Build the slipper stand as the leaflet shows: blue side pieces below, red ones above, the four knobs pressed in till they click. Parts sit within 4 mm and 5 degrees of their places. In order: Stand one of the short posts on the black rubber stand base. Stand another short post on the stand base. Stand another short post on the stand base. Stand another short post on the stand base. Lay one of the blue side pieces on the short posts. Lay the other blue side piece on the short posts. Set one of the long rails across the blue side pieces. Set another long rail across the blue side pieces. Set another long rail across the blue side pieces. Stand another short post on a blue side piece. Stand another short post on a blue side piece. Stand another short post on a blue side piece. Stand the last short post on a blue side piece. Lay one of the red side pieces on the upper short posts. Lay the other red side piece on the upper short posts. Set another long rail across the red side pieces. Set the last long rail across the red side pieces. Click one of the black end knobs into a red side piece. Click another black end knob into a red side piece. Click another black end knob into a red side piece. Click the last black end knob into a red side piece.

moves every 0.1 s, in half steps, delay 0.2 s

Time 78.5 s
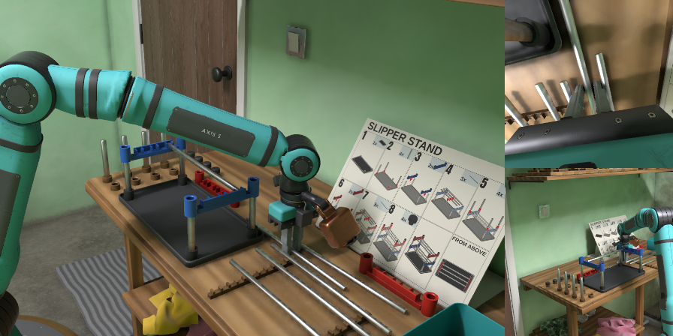C525 R527664496500600500581500559012

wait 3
R498482501
R498464501
R498430505
R495402513
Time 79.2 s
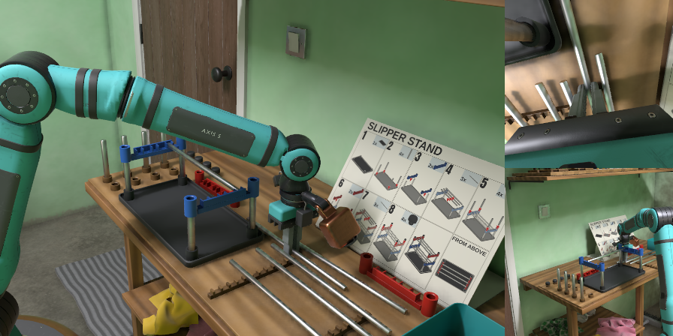C525 R527663496500600500581500559011

R492382527
R484378539498498501500
R473384555
R458394566
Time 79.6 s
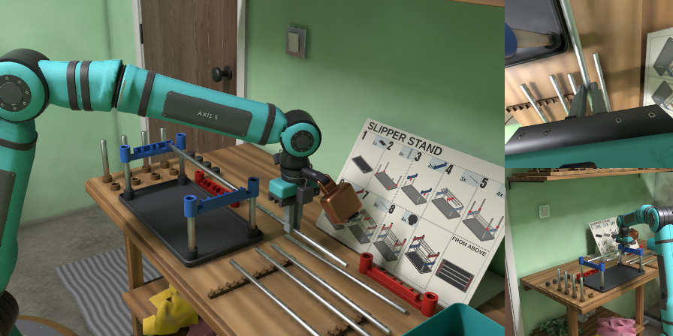C525 R526646499500600500581500559011

R442408573
R427420573
R408436570500498500500
R396452566
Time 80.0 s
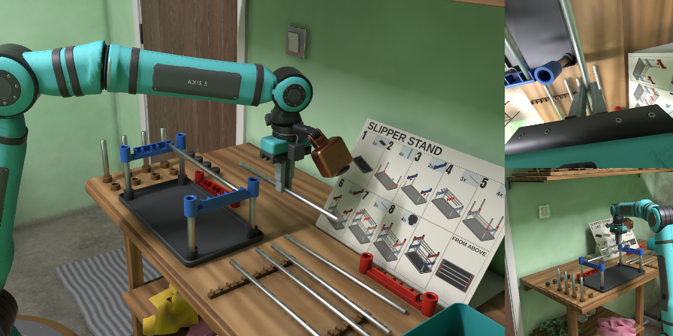C525 R519627511500600499580501559011

R385466558
R380478549499500503500
R376488540
R373496534
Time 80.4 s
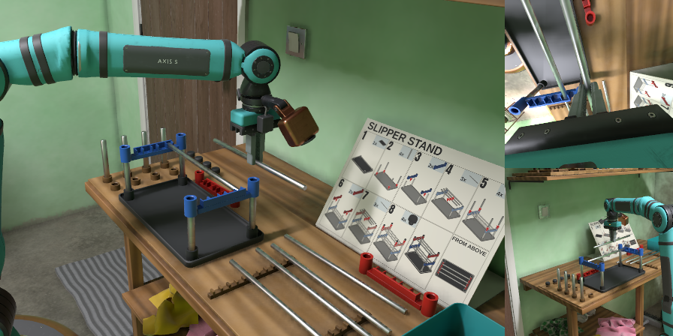C525 R500619523500600499580501560011

R373506528
R377512522
R393520515502500499500
R417526509
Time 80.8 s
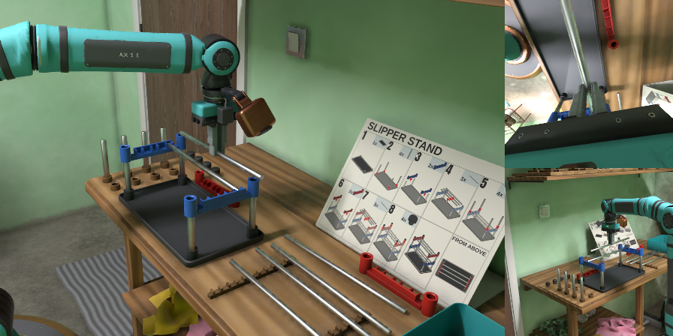C525 R477619529499600498580502560011

R450528504
R477526501502500499500
R493516499
hold
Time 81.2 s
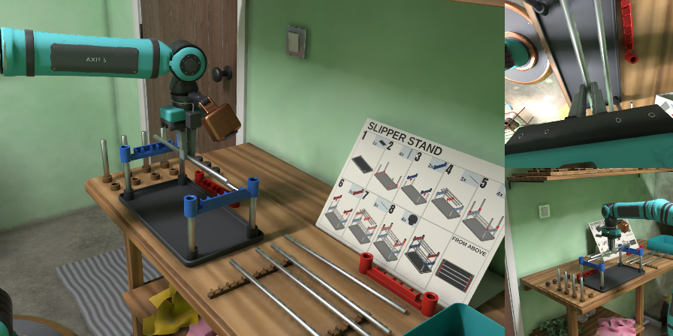C525 R463624531500600499580501560011

hold
hold
R497498499
hold
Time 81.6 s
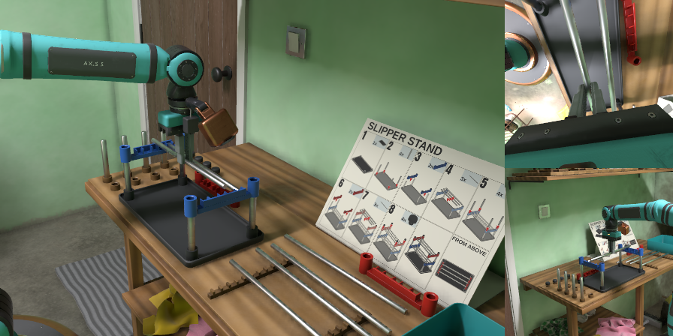C525 R463625531500600500580500560011

hold
hold
R498498496
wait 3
R498498501
R498502501501502502500
R496508502
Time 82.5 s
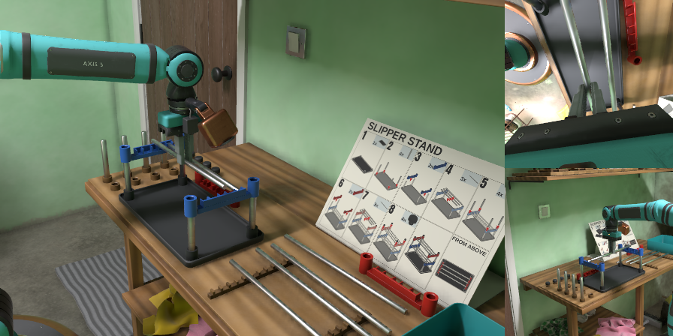C525 R463625531500600500580500560011

R497510499
R497510499502500499500
R497510499
R498512501
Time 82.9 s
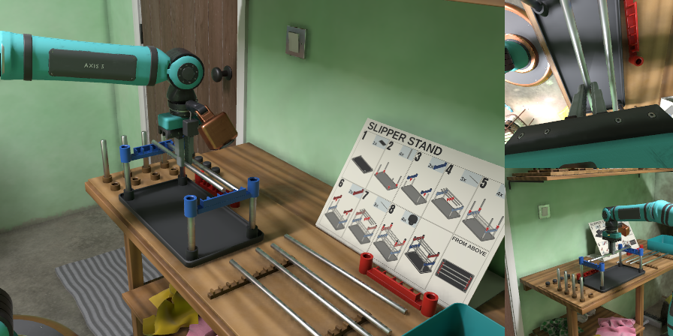C525 R462627531499600500581501559011

R498512501
R499512498
R499510498
R497510499
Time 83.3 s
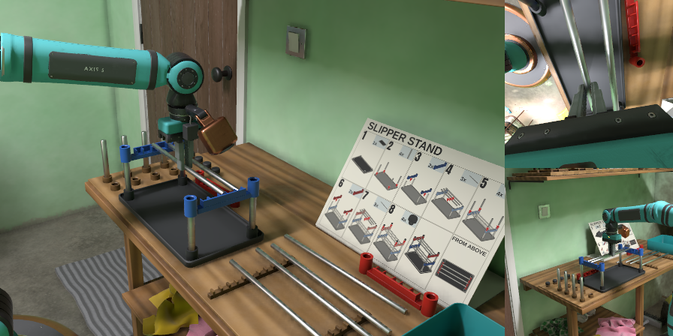C525 R462630531500600501581500559011

hold
hold
hold
R499500498500500500523
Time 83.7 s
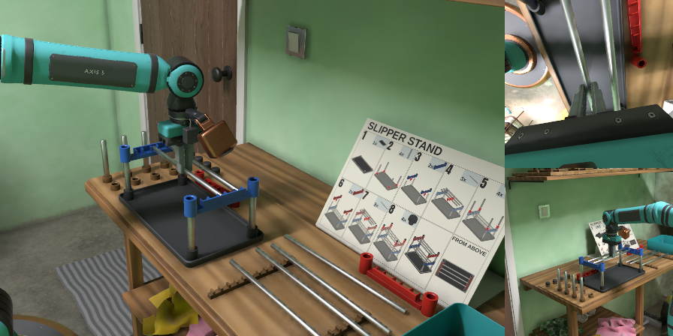C525 R462631531500600501581500559011

hold
hold
hold
R497494499
R497482499
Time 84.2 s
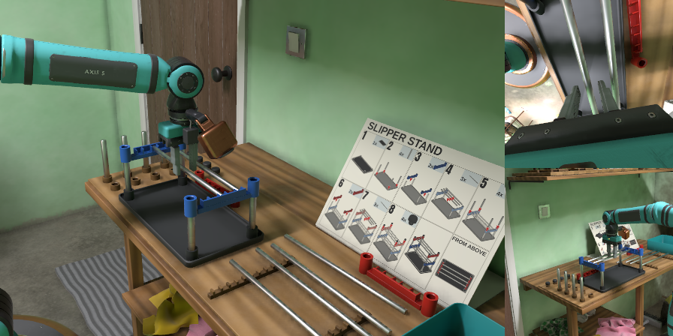C525 R462632531500600501581500559034

R501468497
R520454485
R542448471
R570450455
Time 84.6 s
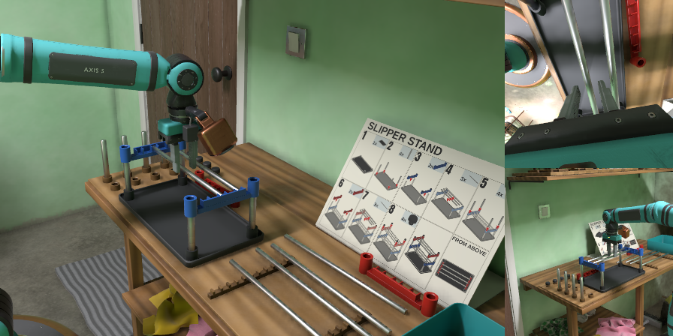C525 R463628531500600501581500559034

R589460443
R600470434
R604482432500500500500
R606490433500498500500
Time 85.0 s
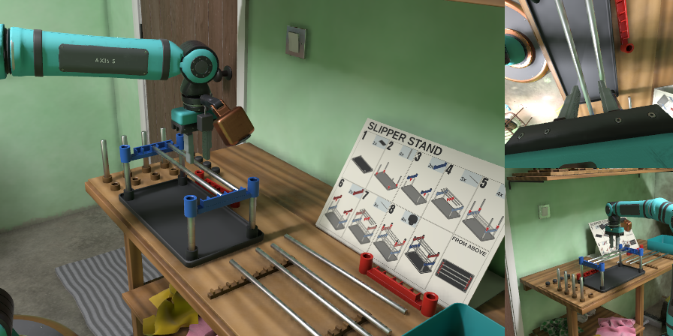C525 R476620523499600501581500559034

R608498432
R609504434
R609510434
R607516435500498500500
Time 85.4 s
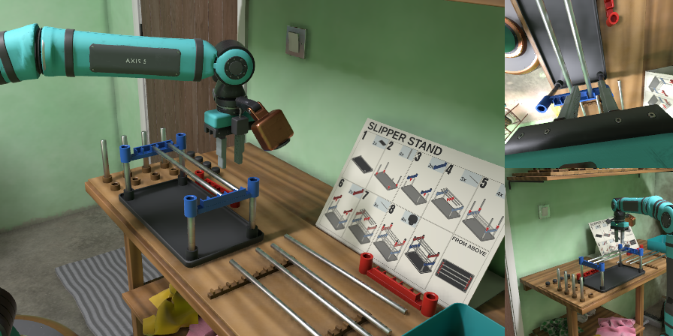C525 R496619510499600501580500560034

R607522435
R606528437497498499500
R605532440
R603536441497498499500
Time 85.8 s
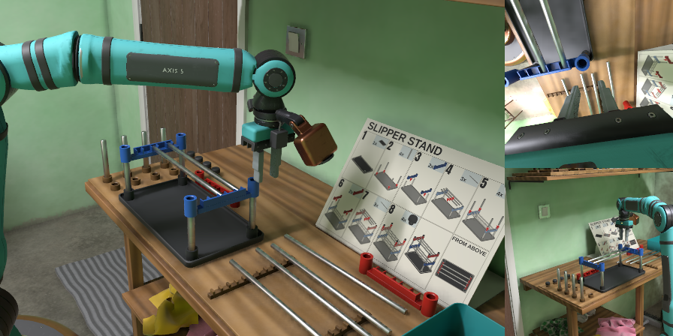C525 R516622498498600502579500561034

R603542441499498498500
R601550442499496498500
R594554445
R580558453499498498500
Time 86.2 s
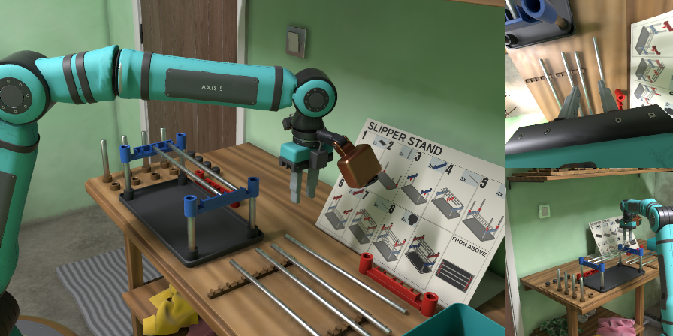C525 R536629487498600501579501562034

R563556464499498498500
R540546476
R519532490
R506516498
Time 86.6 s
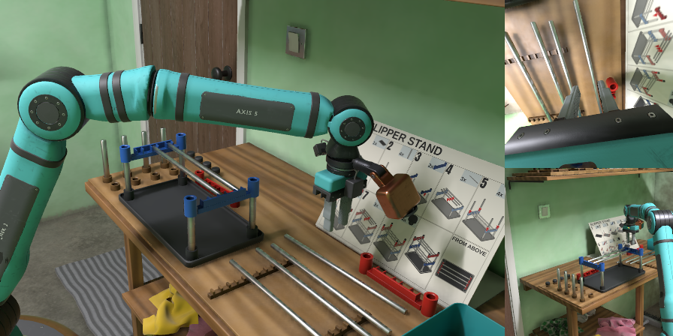C525 R550640479499600501578501563034

R500504500499500498500
hold
hold
hold
